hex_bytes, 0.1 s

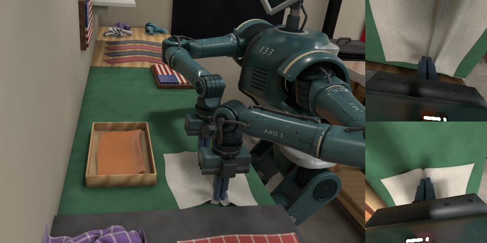R 97 519 882, 0 100 1, 99 -1 17, 2. L 128 518 695, 0 100 0, 99 0 17, 2. Base. Camera 535, 3 43 90, 100 -8 0

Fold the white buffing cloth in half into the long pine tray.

803802788800800800FFF7FB802784800800800FFF800800800
